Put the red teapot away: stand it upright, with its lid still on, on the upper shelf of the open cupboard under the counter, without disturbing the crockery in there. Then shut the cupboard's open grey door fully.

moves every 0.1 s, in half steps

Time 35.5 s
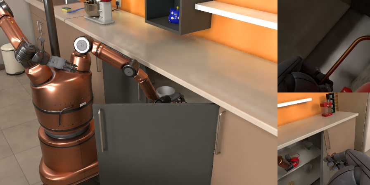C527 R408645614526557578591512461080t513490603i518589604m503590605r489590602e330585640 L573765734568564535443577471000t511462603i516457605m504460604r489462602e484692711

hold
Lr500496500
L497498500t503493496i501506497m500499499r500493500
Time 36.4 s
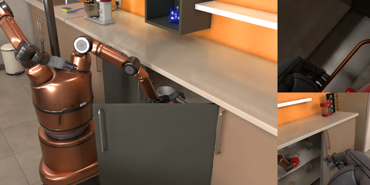C527 R408645614526557578591512461080t513490603i518589604m503590605r489590602e330585640 L570763732568564535443577471026t513480604i517441605m503441605r490441602e486688709

L451466471r500499500
L440462462498498501500
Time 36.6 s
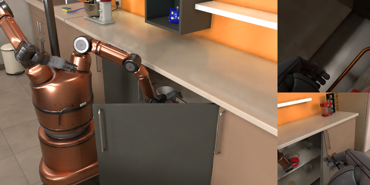C527 R408645614526557578591512461080t513490603i518589604m503590605r489590602e330585640 L564759728568565534443576470027t513480604i517441605m503441605r490441602e487681705

L430462449498498504500
L422464438498498507500
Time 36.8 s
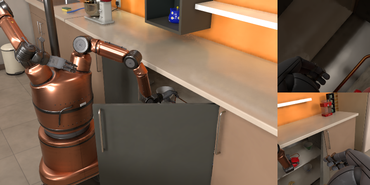C527 R408645614526557578591512461080t513490603i518589604m503590605r489590602e330585640 L559756724567566534442575469027t513481604i517441605m503441605r490441602e488674700

L417464432496498508500
L417464432496498508500e491436457
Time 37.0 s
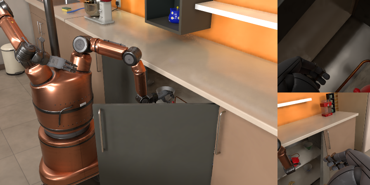C527 R408645614526557578591512461080t513490603i518589604m503590605r489590602e330585640 L550752717565568534440573468027t513481604i517441605m503441605r490441602e487666694

L416466433498496507500e489444466
L417466434498496507500e486450463
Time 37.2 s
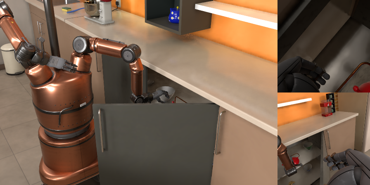C527 R408645614526557578591512461080t513490603i518589604m503590605r489590602e330586640 L538748708562571533438571466027t513481604i517441605m503441605r490441602e486660691

L417464432496498508500
L420466435496498508500
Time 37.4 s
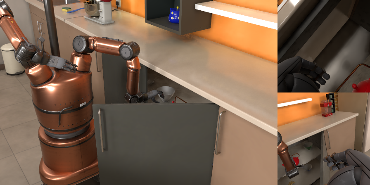C527 R408645614526557578591512461080t513490603i518589604m503590605r489590602e330585640 L530744700560573532436568465027t513481604i517441605m503441605r490441602e484655686

L431472444498498507500
L449478458499498506500
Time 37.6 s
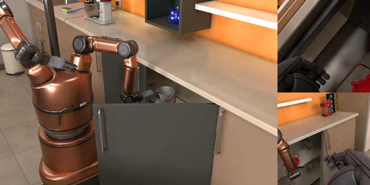C527 R408645613526557578591512461080t513490603i518589604m503590605r489590602e330585640 L524742696559574532435567464027t513481604i517441605m503441605r490441602e482651683

R501498502 L472488479
L490496493
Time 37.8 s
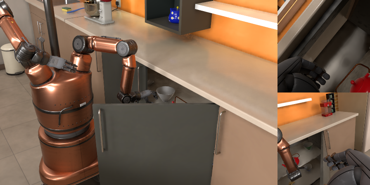C527 R408645614526557578591512461080t513490603i518589604m503590605r489590602e330585640 L520740693557575532434566464027t513481604i517441605m503441605r490441602e480649681

hold
hold
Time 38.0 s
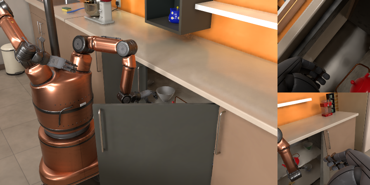C527 R408645614526557578591512461080t513490603i518589604m503590605r489590602e330585640 L520740693557575532434566463027t513481604i517441605m503441605r490441602e480649681

R518516494500504500500 L501476502t500506500i500494500m500494500r500494500
R542536489499508498500 L501446502499502498500t500518500i500482500m500483500r500482500
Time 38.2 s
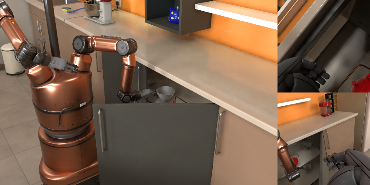C527 R411647613528557577590512459080t513490603i518589604m503590605r489590602e330586639 L520737693558575532434566463033t513483605i517438605m503438605r490438603e480647681

R564554483499512498500 L501418502500504497500t500528499i500472499m500474500r500475501
R576564479497514500500 L500402500t500524499i500476499m500477501r500480500
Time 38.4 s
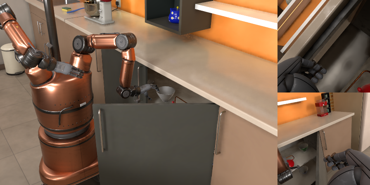C527 R419654611531557576588512455080t513490603i518589604m503590605r489590602e334588635 L520727693559575531434567465068t513501605i517419605m503421606r489420604e479639682

R582570477496514498500 L500394500500504497500t500515498m500484499r500488499
R582570477496516498500 L501392502500504497500m500493499r500493499e478404538
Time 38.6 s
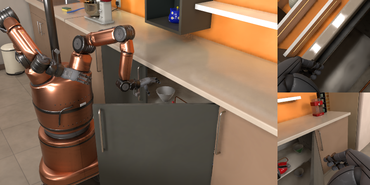C527 R425659609534558574587511452080t513490603i518589604m503590605r489590602e340591630 L520719693560574531434567465080t513509604i517411604m503413606r489415603e477628685

R582572477496518498500 L502392503503504498500r500495499e474406546
R583570478496516498500 L504392505502504496500
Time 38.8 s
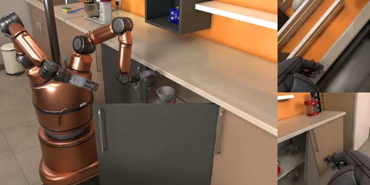C527 R437669606540559570583510445080t513490603i518589604m503590605r489590602e345596624 L521704693561573530434568467080t513510603i517410604m503410605r489411602e475618690

R585570477496516498500 L507392510502504496500
R584570476495516496500 L513394515502504496500
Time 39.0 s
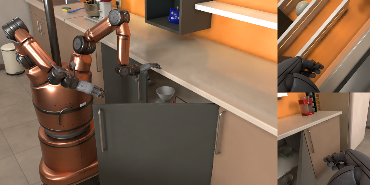C527 R446677603544559567580508440080t513490603i518589604m503590605r489590602e351601620 L522693694562572530435569469080t513511603i517410604m503410605r489410602e471608696

R584570476495518496500e548566454 L521398522502506496500
R582572477496518498500e546572458 L526400528502506496500
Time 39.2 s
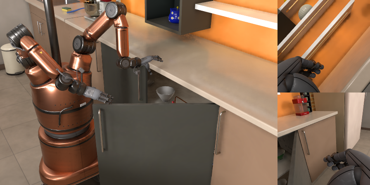C527 R455684600549560564576507435080t513490603i518589604m503590605r489590602e357608615 L524682697564571528435570471080t513511603i517410604m503410605r489410602e466600703

R577576480496516498500e546580461 L531404535501508494500
R571582488496514498500e540588463 L537408540501508494500
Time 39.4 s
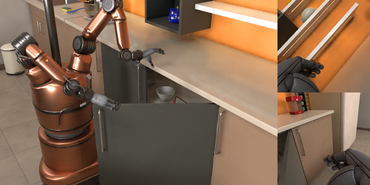C527 R463693598552560560573505432080t513490603i518589604m503590605r489590602e362617611 L527672700566570527436571473080t513511603i517411604m503410605r489410602e461593712

R548592502e519598459 L542412544502508496500
R526598515499506498500e497606455 L542416544502506496500
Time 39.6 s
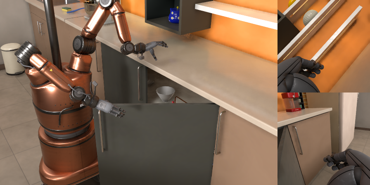C527 R468704599554561559571505430080t513490603i518589604m503590605r489590602e365627607 L532663705568569525436572475080t513511603i517411604m503410605r489410602e456589720

R510584530e491586467 L532430536501506494500
R502564546498500497500e511542492 L522450526502504496500
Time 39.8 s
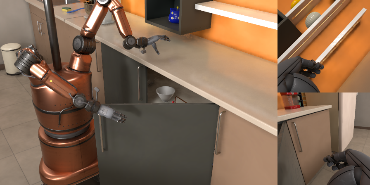C527 R468712603554560558570505429080t513490603i518589604m503590605r489590602e364637603 L535656708570568524437574477080t513511603i517411604m503410605r489410602e452586726

R501542559495498496500 L513474515
R502524563492498496500
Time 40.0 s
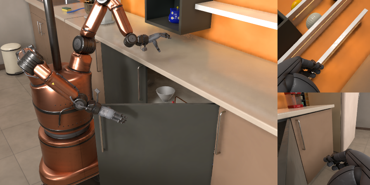C527 R468716610555561558571502430080t512491604i518589604m503590605r489590602e368637604 L537653710570567525436574478080t513511603i517410604m503410605r489410602e450585729

R502514570492498496500 L501498502499500498500
R503512582492496493500
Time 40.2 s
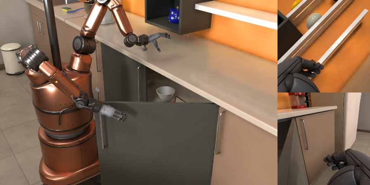C527 R468717615555561557572500430080t512491604i518589604m503590605r489590602e373634607 L537653710570567524437574478080t513511603i517410604m503410605r489410602e450585729

R506508590488494491500
R507508597487494489500
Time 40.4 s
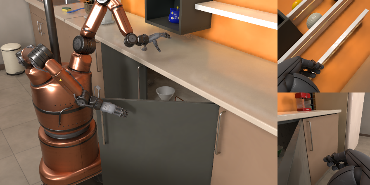C527 R469718627556562555574494433080t512490603i518589604m503590605r489590602e378632611 L537653710570567524437574477080t513511603i517411604m503410605r489410602e450585729

R512510603486492491500
R516508603486492491500t501499500e566498549
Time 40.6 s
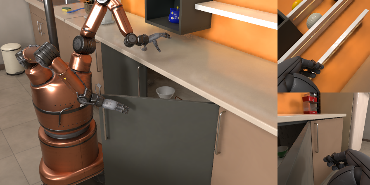C527 R470719636556562554575489435080t512490603i518589604m503590605r489590602e385631615 L536653710570567524437574477080t513511603i517411604m503410605r489410602e450585729

R522506601487492489500t501499500e566504553
R525508601488492491500t501499500e561510552
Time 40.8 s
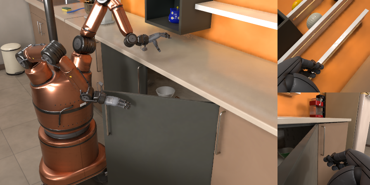C527 R473720649557563552577482438080t513489603i518589604m503590605r489590602e392631621 L537653710570567524437574477080t513511603i517411604m503410605r489410602e450585729

R529508600487492492500t501499500
R532506598486492491500
